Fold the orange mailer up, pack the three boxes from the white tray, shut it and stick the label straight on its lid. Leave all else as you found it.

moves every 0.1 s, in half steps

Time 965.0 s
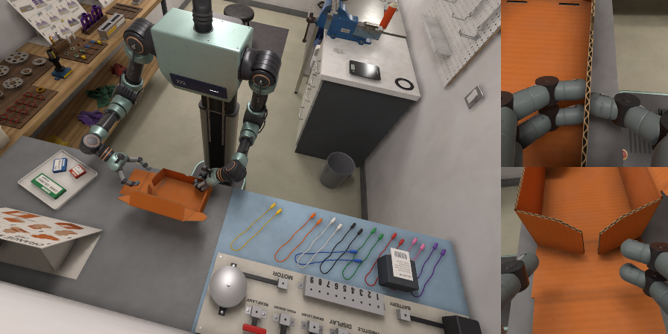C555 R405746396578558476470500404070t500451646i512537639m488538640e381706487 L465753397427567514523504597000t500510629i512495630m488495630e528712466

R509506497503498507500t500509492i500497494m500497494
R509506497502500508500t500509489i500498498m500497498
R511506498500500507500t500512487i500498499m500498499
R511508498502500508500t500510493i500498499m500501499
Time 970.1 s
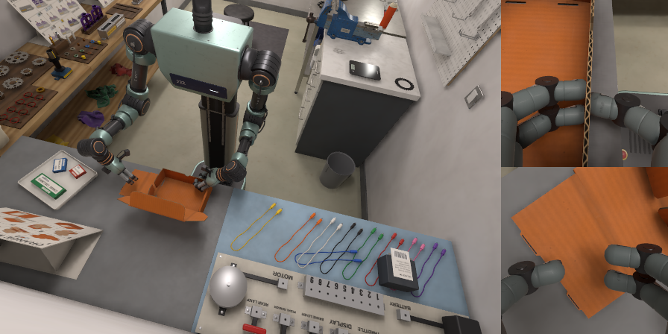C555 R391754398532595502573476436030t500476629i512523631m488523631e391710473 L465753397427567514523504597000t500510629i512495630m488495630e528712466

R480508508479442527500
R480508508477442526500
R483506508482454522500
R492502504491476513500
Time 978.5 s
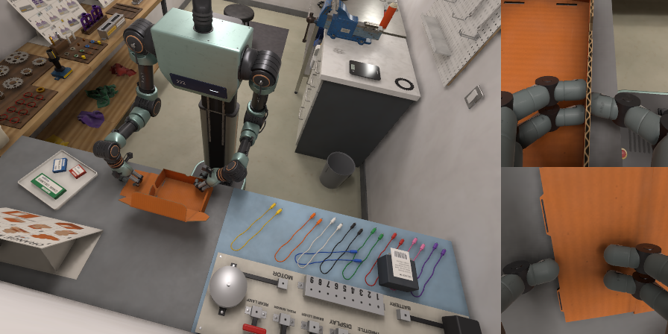C555 R390761396514599496596485476035t500471632i512523631m488523631e402713475 L466753397427567514523504597000t500510629i512495630m488495630e528712466

R512484501497500493500t500510496
R512484501498500492500t500511495
R512482501498500489500t500512494
R513478499495500482500t500513494
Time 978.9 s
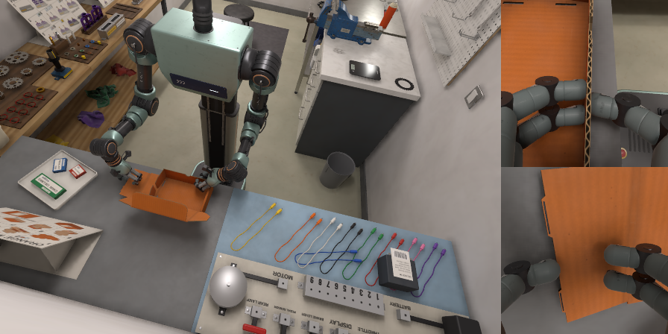C555 R391759396518598495595481476034t500472631i512523631m488523631e399712475 L466753397427567514523504597000t500510629i512495630m488495630e529712466

R514476500494500477500t500513494
R510472500493500471500t500501500
R511466498493500468500t500495502
R516466499492500465500t500493503
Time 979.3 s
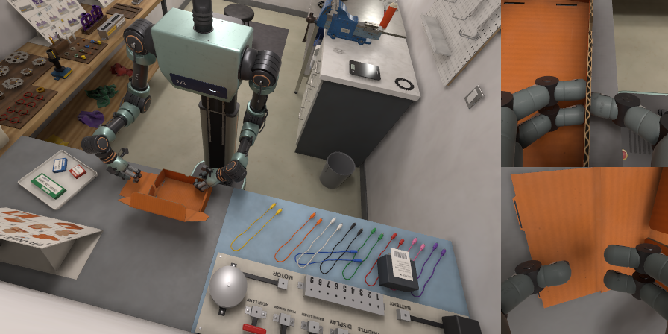C555 R394752396539592490589460478026t500480628i512523631m488523631e391710478 L465753397427567514523504597000t500510629i512495630m488495630e528712466

R518466498492500465500
R521472498492500470500t500497501
R523474494494500474500
R528480495495500479500
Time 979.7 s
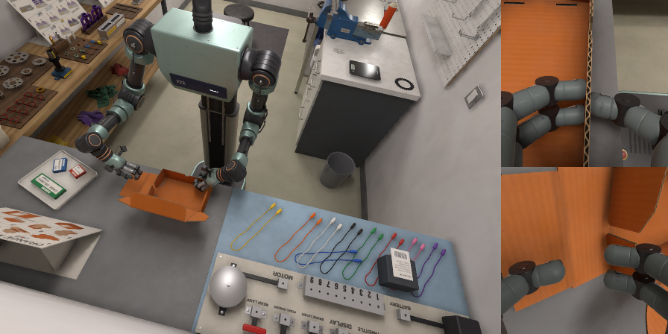C555 R398747395555582486580443480029t500476629i512523631m488523631e384708480 L465753397427567514523504597000t500510629i512495630m488495630e528712466

R528486495496500485500t500505500i500496500m500496500
R521500498498500496500t500506500i500495500m500495500
R513510499501500506500i500495500m500495500
R504512501504500512500t500503500i500495500m500495500
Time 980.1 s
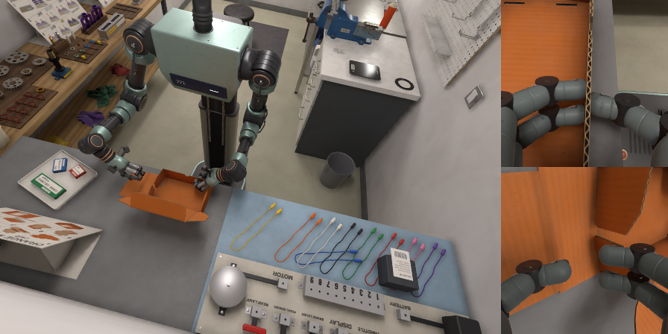C555 R403747394558580485578441480020t500481629i512518631m488518631e386709479 L465753397427567514523504597000t500510629i512495630m488495630e528712466

R499510502503500514500t500502500i500495500m500495500
R493506503503500514500t500502500i500495500m500495500
R494506505503500514500t500503500i500495500m500495500
R493506503504500512500t500504500i500495500m500495500
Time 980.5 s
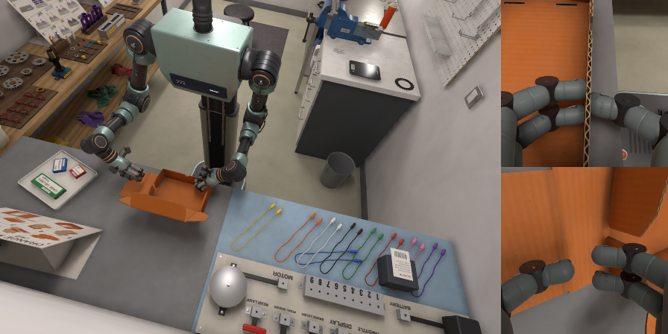C555 R401749394549586487583449479012t500484630i512513631m488513631e390710478 L465753397427567514523504597000t500510629i512495630m488495630e528712466

R495508504504500512500t500504500i500495500m500495500
Rt500504500i500495500m500495500
Rt500504500i500495500m500495500
Rt500504500i500495500m500495500
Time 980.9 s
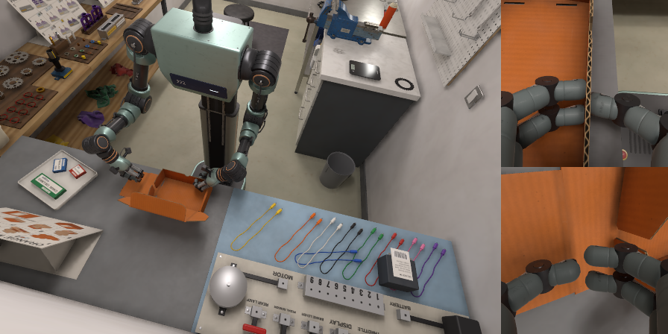C555 R400750394546588488585453479002t500488630i512507631m488507631e391711478 L465753397427567514523504597000t500510629i512495630m488495630e528712466

Rt500504500
Rt500505500
Rt500502500
R496496502501500503500t500500499i500499499m500499499
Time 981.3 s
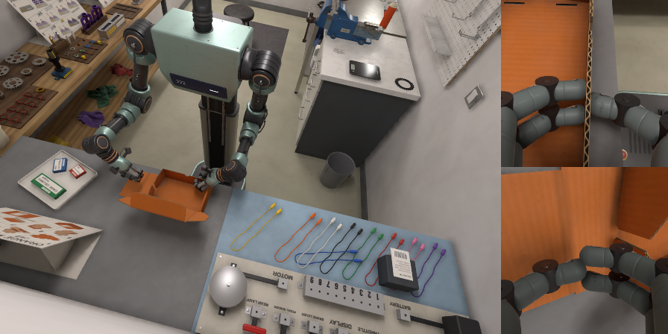C555 R400750394546588488585453479000t500493630i512505631m488505631e391711477 L465753397427567514523504597000t500510629i512495630m488495630e528712466

R478480507504500515500t500495500i500504500m500504500
R459468510507500529500t500489500i500512500m500512500
R448482513508500537500t500485501i500518500m500518500
R448508513508500537500t500487501
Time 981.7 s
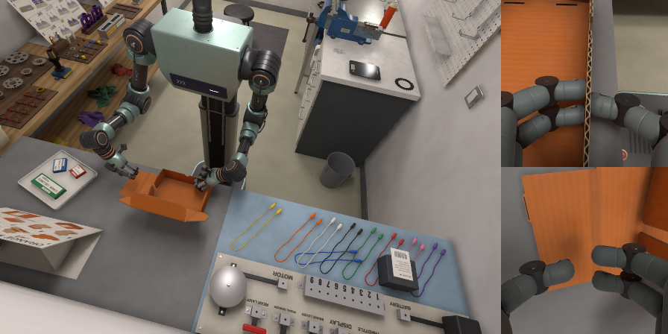C555 R391747396527596493593472477018t500481630i512516631m488516630e391710476 L465753397427567514523504597000t500510629i512495630m488495630e528712466

R459536510507500532500
R472552510506500523500t500497500
R487540505504500515500m500502500
R495516504t500500499
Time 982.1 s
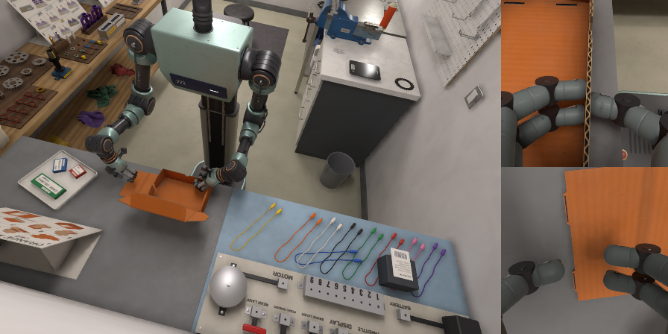C555 R386755397513599496596486476030t500476630i512522631m488523630e396712476 L465753397427567514523504597000t500510629i512495630m488495630e528712466

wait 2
R502498501
hold
R502502501
R503522499
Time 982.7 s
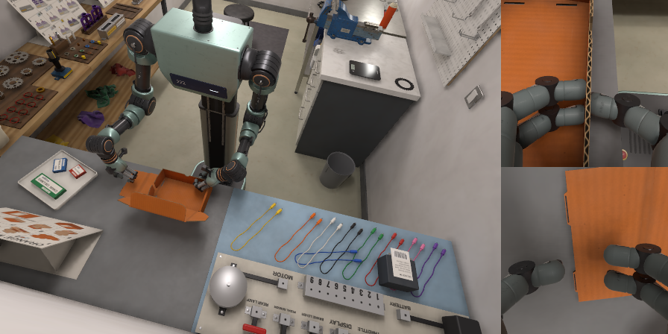C555 R386756398513599496596487476030t500476630i512523631m488523630e396712476 L465753397427567514523504597000t500510629i512495630m488495630e528712466

R506542499
R507544500 Li500511492m500510494
R506532502
R503516502
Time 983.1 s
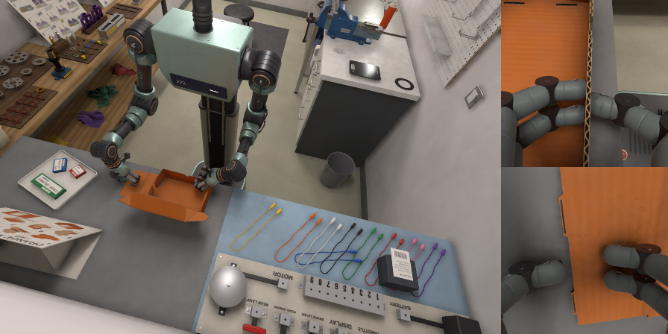C555 R386764397513599496596487476029t500476629i512523631m488523630e399712476 L465753397427567514523504597000t500510629i512495630m488495630e528712466

R503504502
R507502500
R513502499499500497500
R517502497t500499502
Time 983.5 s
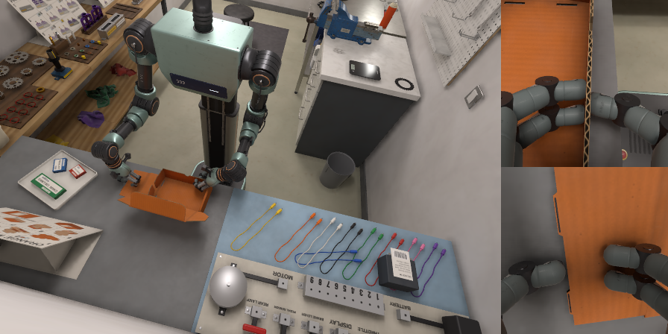C555 R388764397513599496596486476029t500476628i512523631m488523630e400712476 L465753397427567514523504597000t500510629i512495630m488495630e528712466

R521502498
R521500498
R521500498
R517500500t500503501
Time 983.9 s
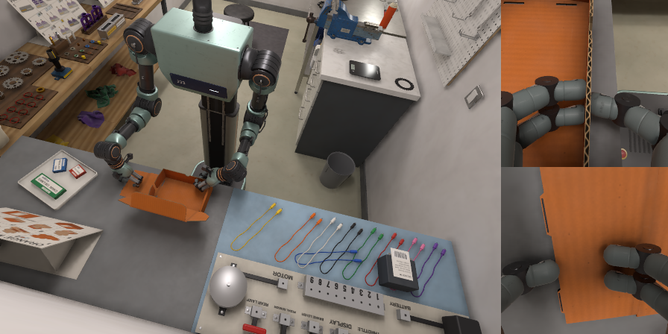C555 R390763396512599496596487476035t500471630i512523631m488523630e403713475 L466753397427567514523504597000t500510629i512495630m488495630e528712466

R514500500t500505500
R512498501t500507499
R510496500t500509499
R512492501501500496500t500510498
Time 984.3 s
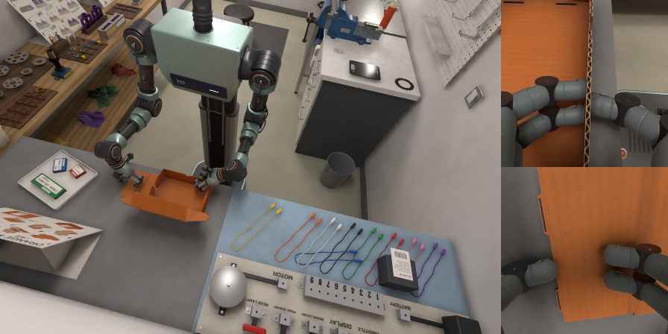C555 R391763396513599496596487476036t500470632i512523631m488523630e403713475 L466753397427567514523504597000t500510629i512495630m488495630e528712466

R514488500499500494500t500511497
R514486500497500493500t500512495
R512484501498500492500t500514494
R512484501500500490500t500515493
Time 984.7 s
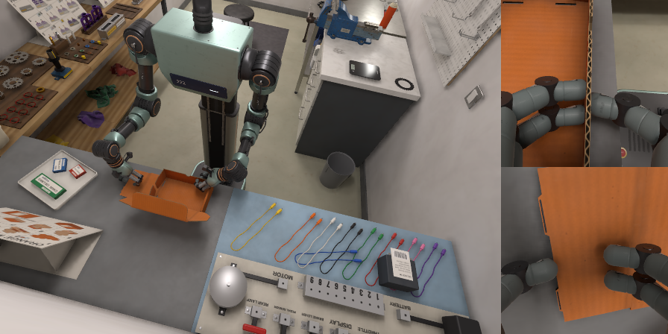C555 R391760396516599496596483476035t500470632i512523631m488523630e402713475 L466753397427567514523504597000t500510629i512495630m488495630e529712466

R514482500498500489500t500516493
R516480501495500482500t500516493
R512476501494502477500t500507497
R507470500492500473500t500495502
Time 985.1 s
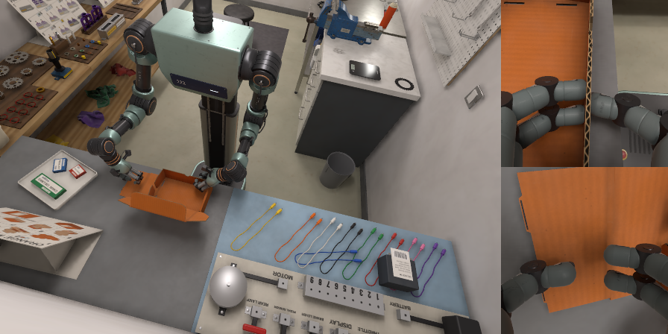C555 R394756396529595493593470477021t500484626i512523631m488523630e397712476 L465753397427567514523504597000t500510629i512495630m488495630e528712466

R508466498493500468500t500492503
R513466499492500465500t500493503
R517468497491500467500
R519472496493500471500
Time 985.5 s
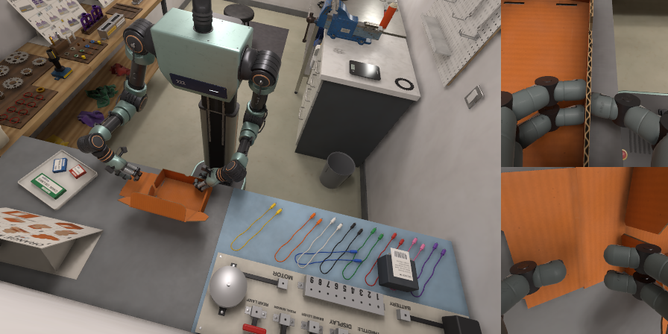C555 R397749395549586487584449480029t500477629i512523631m488523630e387709479 L465753397427567514523504597000t500510629i512495630m488495630e528712466

R522476496494500474500t500499500
R525480495495500479500
R524486497496500485500t500505500i500496500m500496500
R519500496498500496500i500495500m500495500
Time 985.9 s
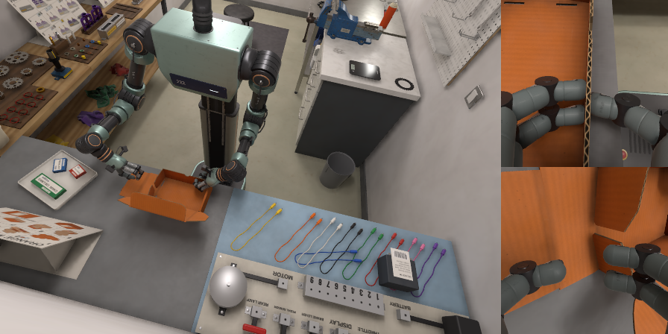C555 R402746393560578485576438481026t500478629i512521630m488522630e384708479 L465753397427567514523504597000t500510629i512495630m488495630e528712466

R513512499503500507500
R504514501504500512500t500503500i500495500m500495500
R499508502503500514500t500502500i500495500m500495500
R495506504503500514500t500502500i500495500m500495500
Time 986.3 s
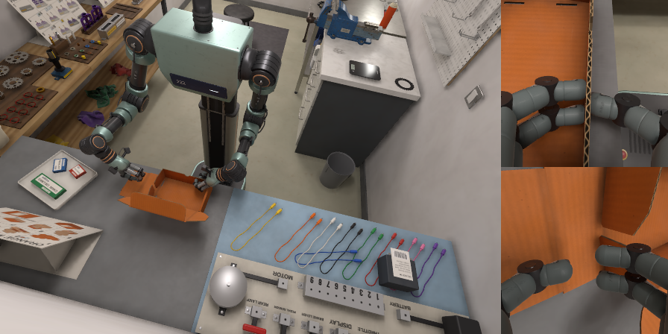C555 R402748393555583486580444480017t500482630i512516631m488517630e388710478 L465753397427567514523504597000t500510629i512495630m488495630e528712466

R495506504503500514500t500503500i500495500m500495500
R493506503503500514500t500504500i500495500m500495500
R493506503504500512500t500504500i500495500m500495500
Rt500504500i500495500m500495500
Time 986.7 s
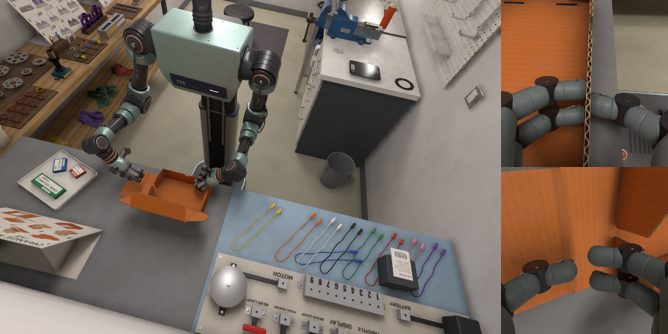C555 R400750394546588489585452479007t500486630i512510631m488510631e391710477 L465753397427567514523504597000t500510629i512495630m488495630e528712466

Rt500504500i500495500m500495500
Rt500504500i500495500m500495500
Rt500505500m500496500
Rt500505500
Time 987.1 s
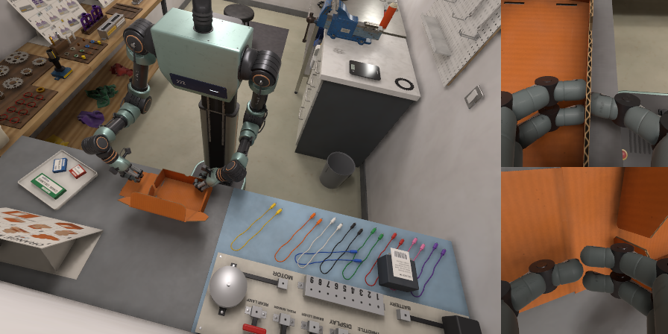C555 R400750394546588489585452479000t500491630i512505631m488505631e391711477 L465753397427567514523504597000t500510629i512495630m488495630e528712466

Rt500505499
R498496503501500503500t500499499
R480482508503500514500t500495499i500504500m500504500
R459470513505500528500t500488501i500512500m500512500
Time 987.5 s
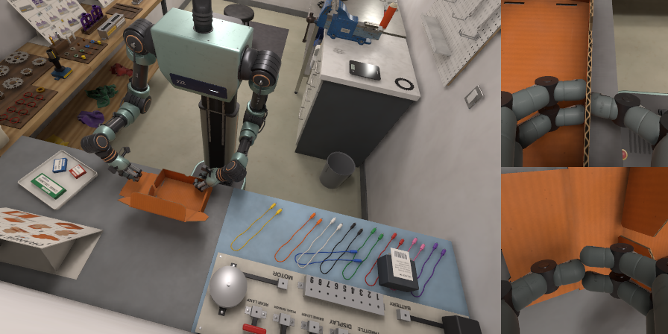C555 R399749394543590489587456478000t500492629i512505631m488505631e391710477 L465753397427567514523504597000t500510629i512495630m488495630e528712466

R447480514508500537500t500485501i500517500m500517500
R449506514510500538500t500487501i500515500m500515500
R459536510509500533500
R472554510507500525500
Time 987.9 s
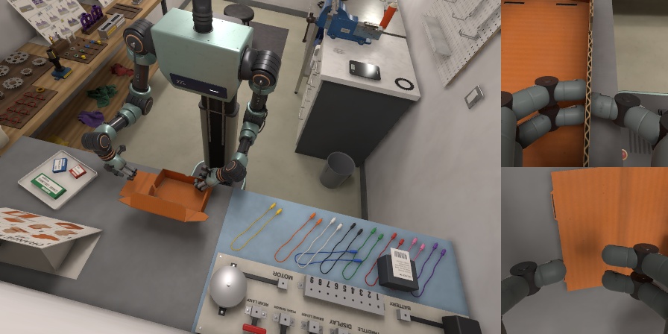C555 R387752397518598496595482476028t500476630i512522631m488522631e393711475 L465753397427567514523504597000t500510629i512495630m488495630e528712466

R485542507504500515500
Rt500500499
hold
hold
hold
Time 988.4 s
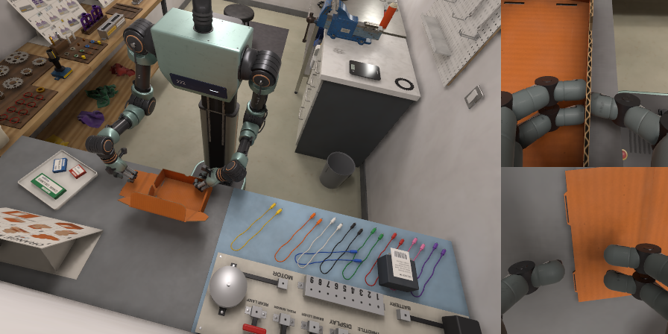C555 R386756398513599497596486476030t500476629i512523631m488523631e396712476 L465753397427567514523504597000t500510629i512495630m488495630e528712466

R502508501498500496500 L501490498508502498500
R502516501498500492500 L499482494514502497500
R499524502497500491500 L497476491515500496500
R502526501497500491500 L498476492515500496500
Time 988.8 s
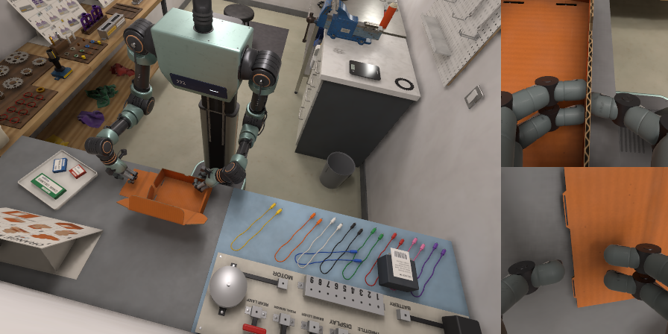C555 R386759397518598496595482476030t500476629i512523631m488523631e394711476 L465750396428567520523496597000t500510629i512495630m488495630e527713462

R503524502498500492500 L501482496511500498500
R507518500499500494500
R510508500
R516502499498500499500
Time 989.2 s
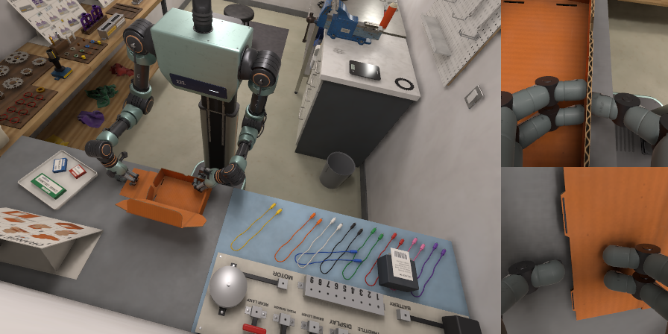C555 R387762397522597495595478476029t500476629i512522630m488523631e394711477 L465748396429567523523491597000t500510629i512495630m488495630e526713459

R517500497
R517500497i500502502 L499500502
R516498499i500503502 L499506504494500501500
R516496499 L502514508489500505500
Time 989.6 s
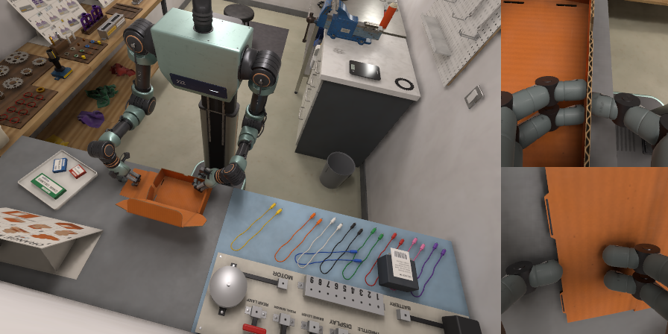C555 R389763397522597495595477477031t500474630i512522630m488523631e396712476 L465748396429567523523492597000t500510629i512495630m488495630e527713460

R513492499 L500518510487500505500t500488492i500510494
R513488499t500505499i500500499 L500518510487500505500
R510486500t500506499 L497512508491500503500
R510486500t500507498 L497508505493500503500
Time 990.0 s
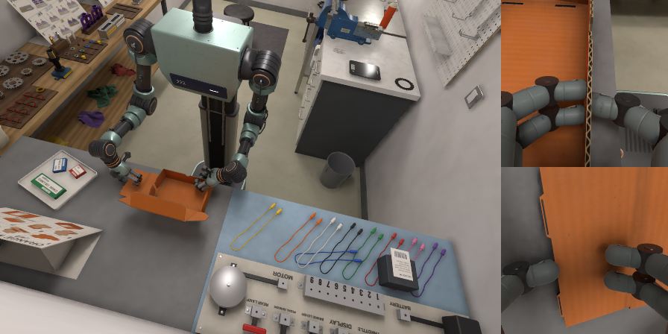C555 R391761396522597494595478477034t500472631i512524630m488523631e398712476 L466752397427567516524502597000t500510629i512495630m488495630e528712465

Rt500508498
Rt500508498 L496502502
R509498501t500509498
Rt500509497
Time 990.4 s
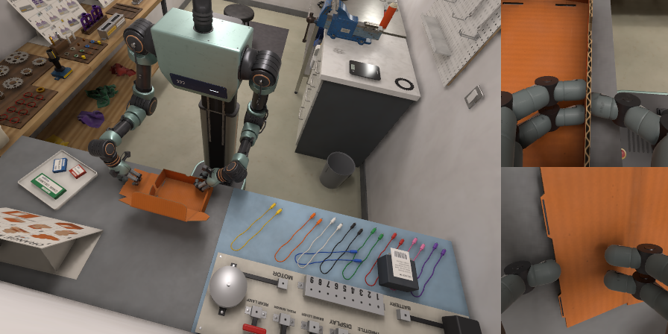C555 R391760396521598494595478477033t500473630i512523630m488523631e397712476 L466753397427567515523503597000t500510629i512495630m488495630e529712465

R509498501t500510497
R512492501499500497500
R517486500499500494500t500510497
R518480498496500488500
